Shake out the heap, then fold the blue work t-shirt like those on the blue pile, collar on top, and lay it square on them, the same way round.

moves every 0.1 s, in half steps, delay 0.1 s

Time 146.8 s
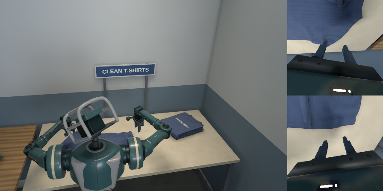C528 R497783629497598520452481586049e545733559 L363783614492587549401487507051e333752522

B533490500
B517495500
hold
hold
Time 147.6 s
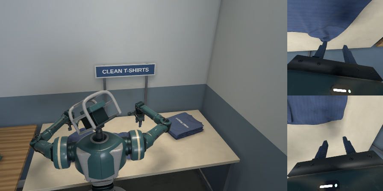C528 R498783644497598520452481586049e546733573 L364783629492587549401487507051e334752537

R494506502498504500500 L499506508502502498500
R488514505498508500500 L501514518504504496500
R477524508496510502500 L502524528506506494500
R471530510496514502500 L501530536509506493500
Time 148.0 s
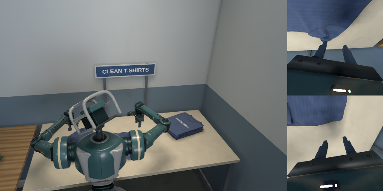C528 R497785644498598519455482587049e544734575 L364785630494586550401488508051e335753537

R465538511494518502500 L500536546511508493500
R461542513492522501500 L502542550511510491500
R459544513492522503500 L502544552513512491500
R459542511494522504500 L502542552513512491500
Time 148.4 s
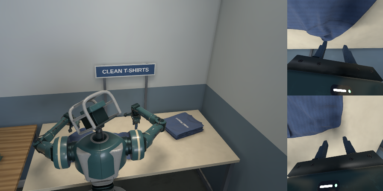C528 R490792647499599515467486593049e536737579 L365792640502583556401494514051e338756539

R465538511494520502500 L502538546513510491500
R469534510494516502500 L501532540511508493500
R475526508496512502500 L500524532508506495500
R484518505498508500500 L500516522506504496500
